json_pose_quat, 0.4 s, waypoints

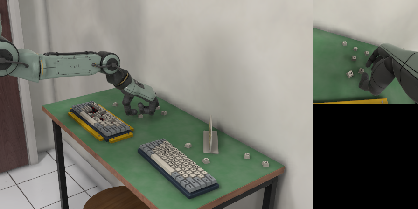R 542 296 15, -4 17 -98, 99 17 -1, 10, tips 22 35 129, 23 78 130, 8 52 90, -13 49 80. Base. Camera 506 -1043 650, 6 91 -41, 100 -7 1
{"arm": {"position": [0.542, 0.296, 0.015], "rotation": [0.069, -0.642, -0.761, -0.054], "gripper": 0.010, "thumb": [0.022, 0.035, 0.129], "index": [0.023, 0.078, 0.130], "middle": [0.008, 0.052, 0.090], "ring": [-0.013, 0.049, 0.080]}, "base": [0.000, 0.000, 0.000]}

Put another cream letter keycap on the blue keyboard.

{"arm": {"position": [0.543, 0.300, 0.012], "rotation": [0.068, -0.643, -0.761, -0.053], "thumb": [0.022, 0.035, 0.128], "index": [0.023, 0.077, 0.131]}}
